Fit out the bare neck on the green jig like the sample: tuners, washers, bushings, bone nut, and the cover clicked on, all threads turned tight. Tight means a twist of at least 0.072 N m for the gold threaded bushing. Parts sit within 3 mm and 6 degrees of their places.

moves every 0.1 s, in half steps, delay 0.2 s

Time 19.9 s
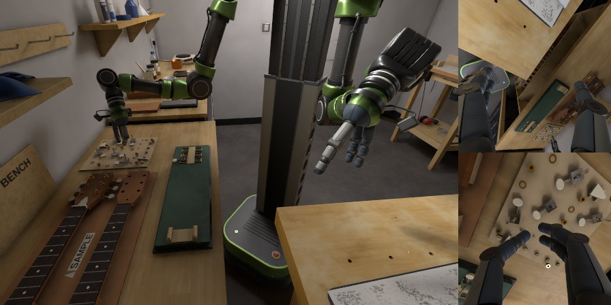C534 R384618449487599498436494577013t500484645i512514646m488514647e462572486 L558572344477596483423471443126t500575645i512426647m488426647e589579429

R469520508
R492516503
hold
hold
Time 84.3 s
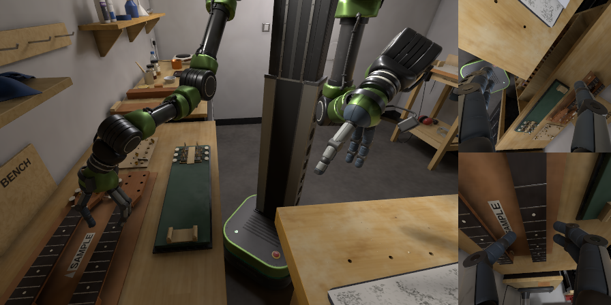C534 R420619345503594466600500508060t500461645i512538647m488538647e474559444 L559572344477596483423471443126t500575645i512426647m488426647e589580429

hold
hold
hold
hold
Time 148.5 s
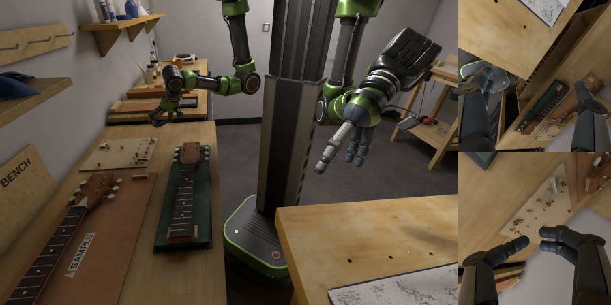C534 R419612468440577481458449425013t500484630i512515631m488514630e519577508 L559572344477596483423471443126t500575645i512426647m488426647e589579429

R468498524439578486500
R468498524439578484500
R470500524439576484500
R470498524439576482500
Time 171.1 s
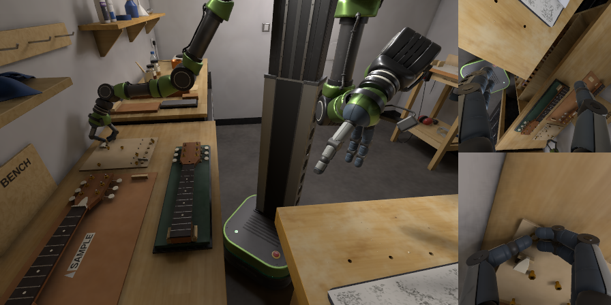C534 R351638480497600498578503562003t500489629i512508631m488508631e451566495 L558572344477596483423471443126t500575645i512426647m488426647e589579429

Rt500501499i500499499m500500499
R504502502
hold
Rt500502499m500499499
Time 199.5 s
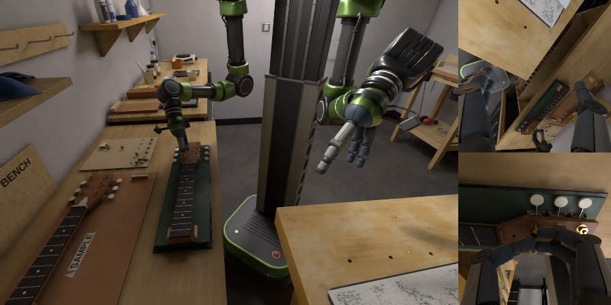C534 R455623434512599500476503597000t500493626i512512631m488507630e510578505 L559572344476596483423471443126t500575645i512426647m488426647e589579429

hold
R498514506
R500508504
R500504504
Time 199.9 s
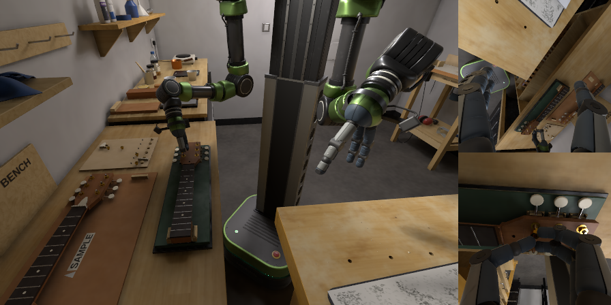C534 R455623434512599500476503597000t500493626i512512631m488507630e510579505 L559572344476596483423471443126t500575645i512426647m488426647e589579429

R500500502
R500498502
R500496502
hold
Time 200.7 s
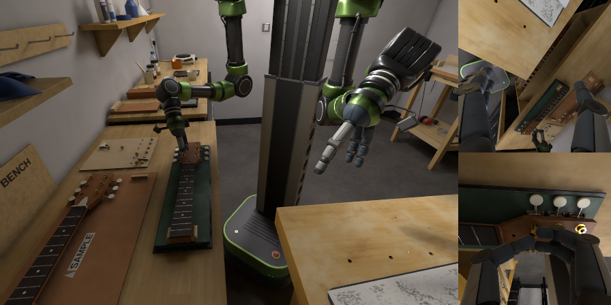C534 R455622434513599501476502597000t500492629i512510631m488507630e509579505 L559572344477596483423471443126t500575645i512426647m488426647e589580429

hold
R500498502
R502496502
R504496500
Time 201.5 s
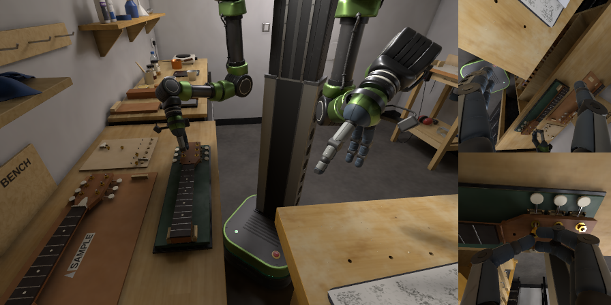C534 R456622433513599501476502597000t500492629i512511632m488507630e510579505 L559572344477596483423471443126t500575645i512426647m488426647e589579429

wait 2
R502500500
R502502500
R504502500
R502504502
R502504502
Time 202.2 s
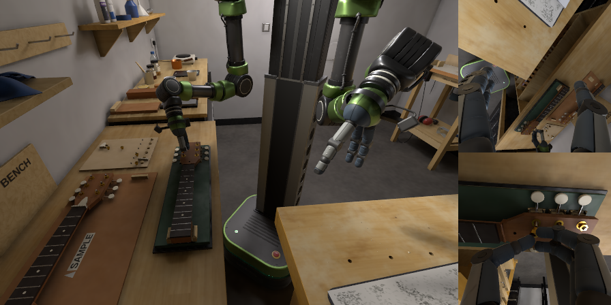C534 R456622433513599501476502597000t500492629i512511632m488507630e510579505 L559572344477596483423471443126t500575645i512426647m488426647e589579429

R502506502
hold
hold
hold
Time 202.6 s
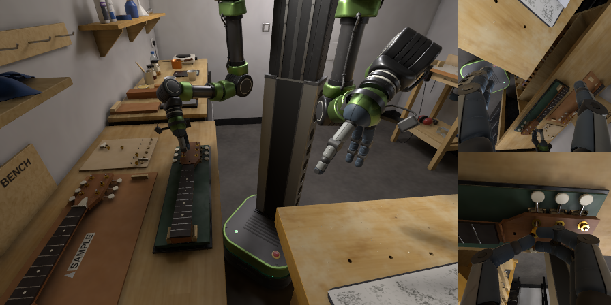C534 R456623433513599501476502597000t500492629i512511632m488507630e510578506 L559572344477596483423471443126t500575645i512426647m488426647e589579429

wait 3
R500500502
R498500502
R498502504
R498502504
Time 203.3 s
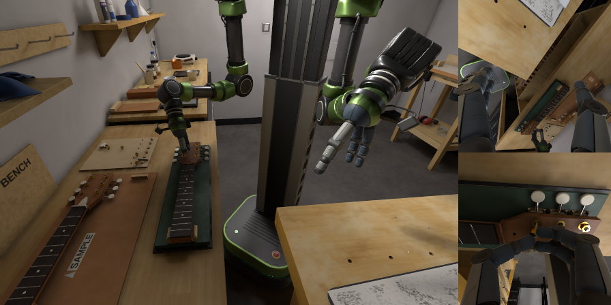C534 R456623433513599501476502597000t500492629i512511632m488507630e510578506 L559572344477596483423471443126t500575645i512426647m488426647e589579429

R498502504
R496502504
hold
R496502504
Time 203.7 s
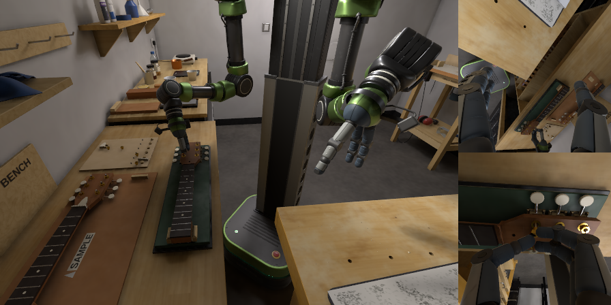C534 R456624434513599501476502597000t500492629i512511632m488507630e510578505 L559572344477596483423471443126t500575645i512426647m488426647e589579429

hold
hold
hold
R500500502
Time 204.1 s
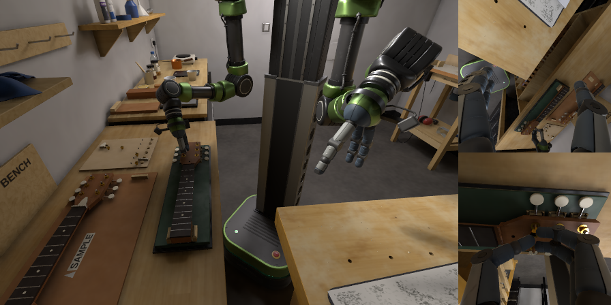C534 R455624434513599501476502597000t500492629i512511632m488507630e510579505 L559572344477596483423471443126t500575645i512426647m488426647e589579429

hold
hold
hold
hold
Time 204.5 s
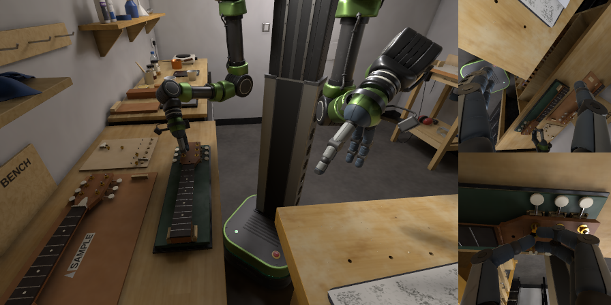C534 R455624434513599501476502597000t500492629i512511632m488507630e510579505 L559572344477596483423471443126t500575645i512426647m488426647e589579429

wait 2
R500500504
R498500504
R498500506
R496500506t500502499
Rm500501500
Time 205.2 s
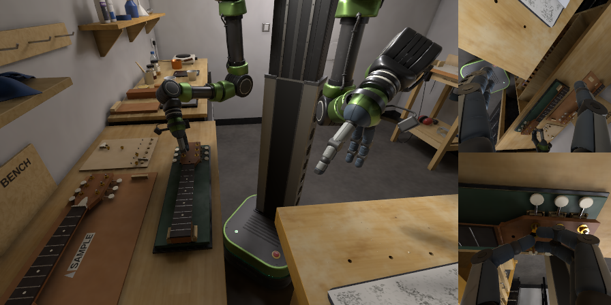C534 R455624434513599501476502597000t500492629i512511632m488507630e510579505 L559572344477596483423471443126t500575645i512426647m488426647e589579429

R498500504
hold
Rt500502499
hold
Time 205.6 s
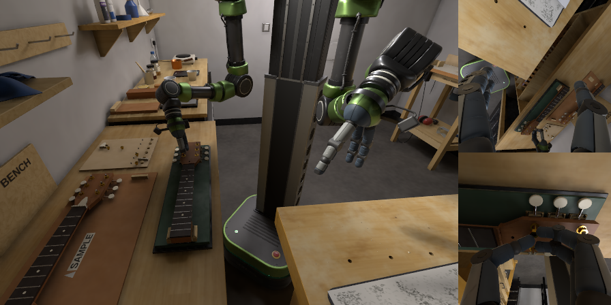C534 R455624434513599501476502597000t500492629i512511633m488507630e510579505 L559572344477596483423471443126t500575645i512426647m488426647e589579429

hold
hold
R498500504496500496500i500497498m500499500
R498500504489500487500t500503498
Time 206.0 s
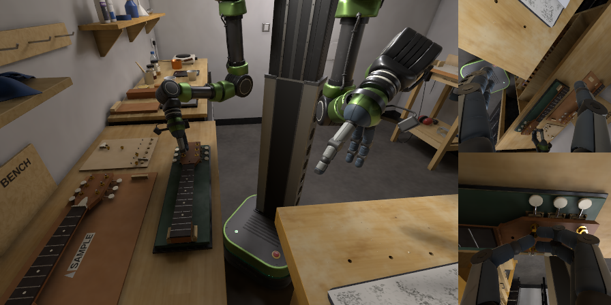C534 R455624434513599501476502597000t500492629i512511633m488507630e510579505 L559572344477596483423471443126t500575645i512426647m488426647e589579429

R498500502487500485500
R500504502489500487500
R500506502494500494500
R500508502500500500500
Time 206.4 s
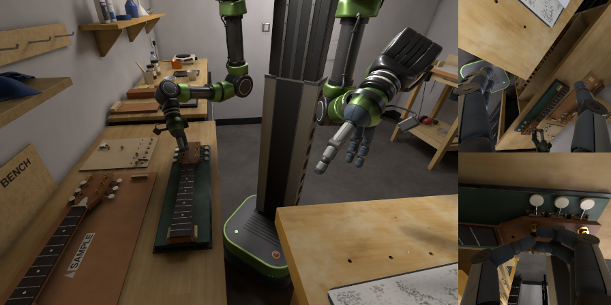C534 R455624434519598497477508597000t500492629i512511632m488507630e509579504 L559572344477596483423471443126t500575645i512426647m488426647e589579429

R500508502504500504500
R502508502507500508500
R502508504507500508500
R502506504507500508500
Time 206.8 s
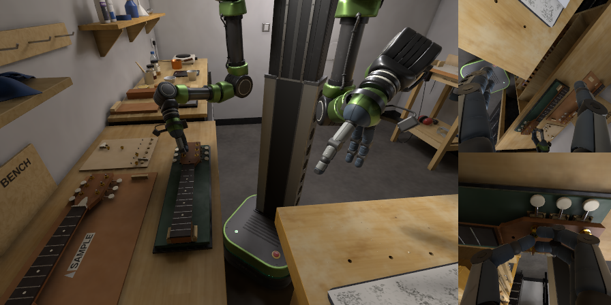C534 R455625434519598496477508597000t500492629i512511632m488507630e509579504 L559572344477596483423471443126t500575645i512426647m488426647e589579429

R500506504506500506500
R500504504
R500498502498500498500
hold
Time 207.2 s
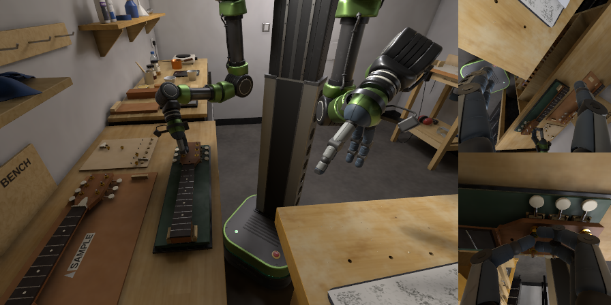C534 R455626434515599500476504597000t500492628i512511632m488507630e510579505 L559572344477596483423471443126t500575645i512426647m488426647e589579429

hold
hold
hold
hold
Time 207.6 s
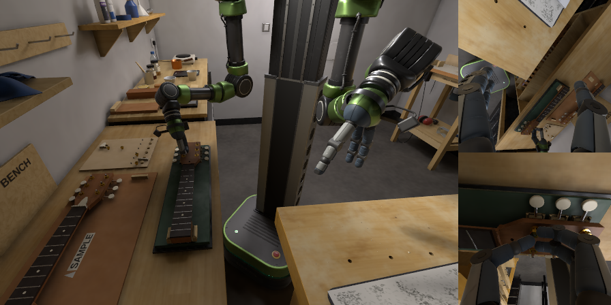C534 R455626434516599499476505597000t500492628i512511632m488507630e510579504 L559572344477596483423471443126t500575645i512426647m488426647e589580429

hold
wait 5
R500500502500500498500
R500498502501500492500
R500498502501500490500
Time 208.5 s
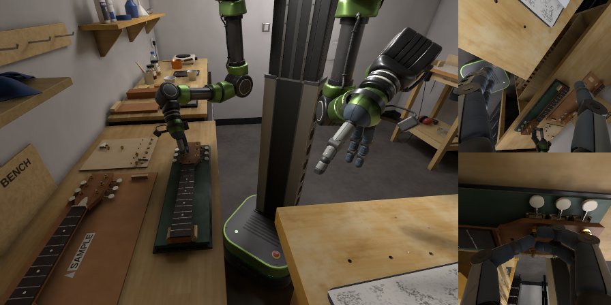C534 R455626434516599499476505597000t500492628i512511632m488507630e510579504 L559572344477596483423471443126t500575645i512426647m488426647e589579429

R500500502
R502502502
R502504502
hold
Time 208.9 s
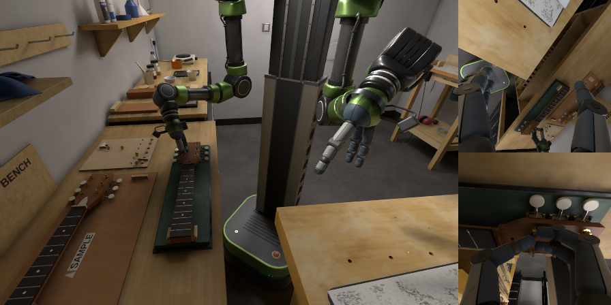C534 R455626434520598499476506597000t500492628i512511632m488507630e508579503 L559572344477596483423471443126t500575645i512426647m488426647e589579429

hold
R500500502
hold
hold
hold
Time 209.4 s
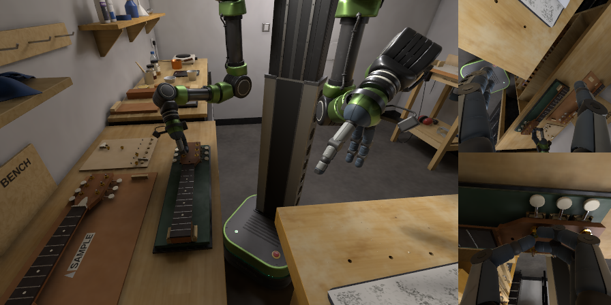C534 R455626434520598499476506597000t500492628i512511632m488507630e508579503 L559572344477596483423471443126t500575645i512426647m488426647e589579429

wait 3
R500500500
hold
hold
R500498502
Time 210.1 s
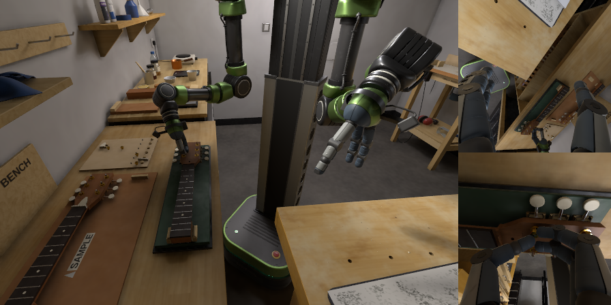C534 R455626434520598499476506597000t500492628i512511632m488507630e508579503 L559572344477596483423471443126t500575645i512426647m488426647e589579429

R500494502
hold
R500494502
R502496504
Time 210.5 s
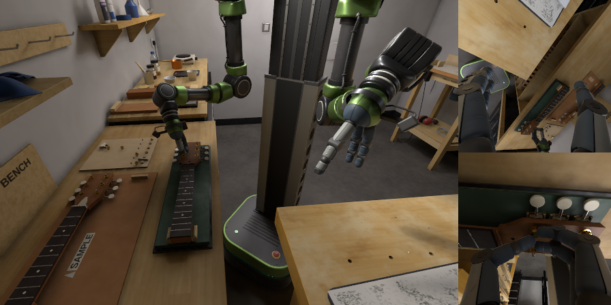C534 R455626434520598499477506597000t500492628i512511632m488507630e508579503 L559572344477596483423471443126t500575645i512426647m488426647e589579429

hold
R504500504
R502504504
R502506504
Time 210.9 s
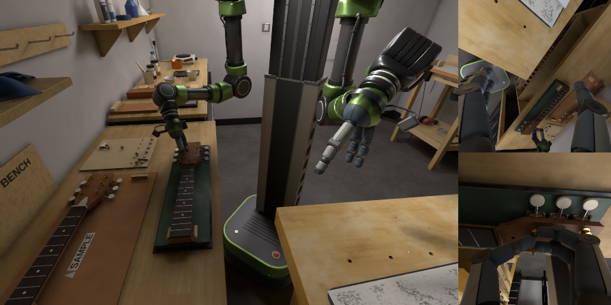C534 R455625434520598499477506597000t500492629i512511632m488507630e508579503 L559572344477596483423471443126t500575645i512426647m488426647e589579429

R502508504
hold
hold
hold
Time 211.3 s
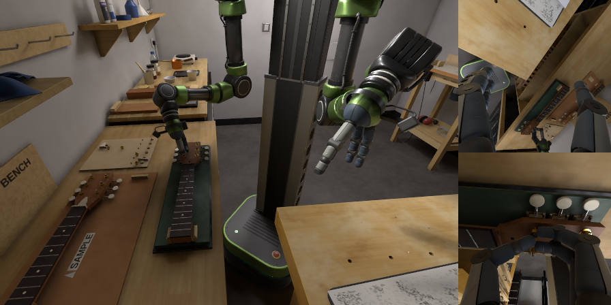C534 R455626434521598499476506597000t500492628i512511632m488507630e508579503 L559572344477596483423471443126t500575645i512426647m488426647e589579429

hold
hold
hold
hold
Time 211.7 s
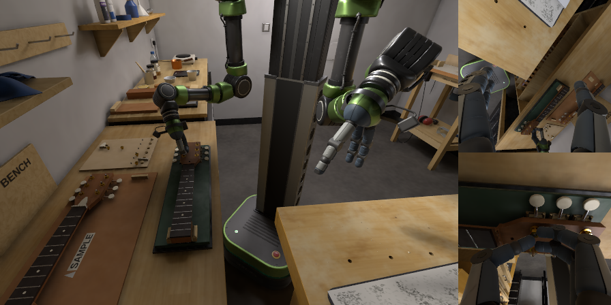C534 R455626434520598499476506597000t500492628i512511632m488507630e508579503 L559572344477596483423471443126t500575645i512426647m488426647e589579429

R500500502
R500498502500500498500
R500496502503500488500
R500496502503500478500
R500498502503500478500
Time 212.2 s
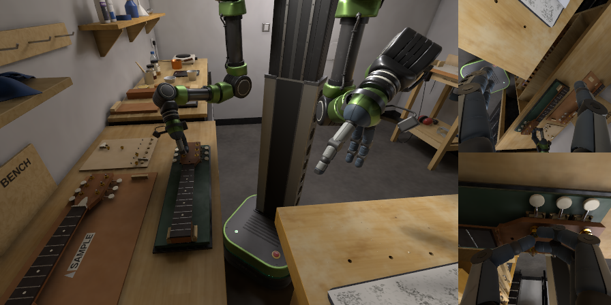C534 R455626434522598499476506597000t500492628i512511632m488507630e508579503 L559572344477596483423471443126t500575645i512426647m488426647e589580429

hold
R500502502
hold
R500504502
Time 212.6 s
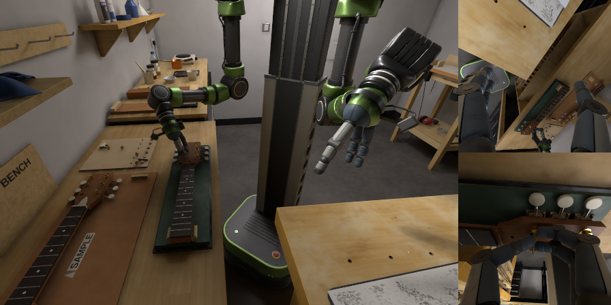C534 R455626434531595501477507597000t500492628i512511632m488507630e505579500 L558572344477596483423471443126t500575645i512426647m488426647e589579429

hold
hold
hold
hold
hold
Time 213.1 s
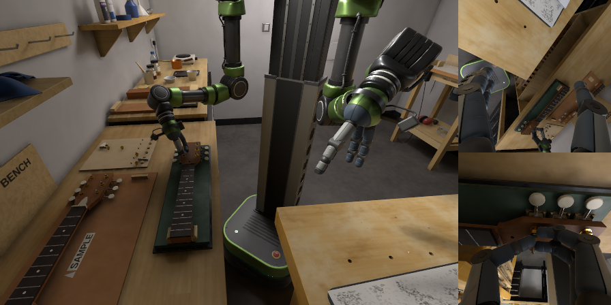C534 R455626434531595501477507597000t500492628i512511632m488507630e504579500 L559572344477596483423471443126t500575645i512426647m488426647e589579429

hold
R502500502503500508500
R502498502507500516500
R502500502513502523500
R502500500516506525500
R502502500517516519500
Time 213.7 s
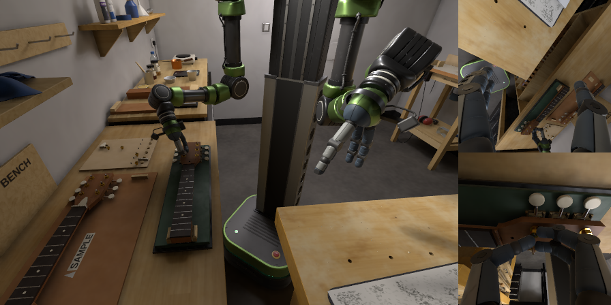C534 R455626434527596503477503597000t500492628i512511632m488507630e505579500 L559572344477596483423471443126t500575645i512426647m488426647e589579429

R502502500515528515500
R500502500509538509500
R500502500504546504500
R500502500502550502500
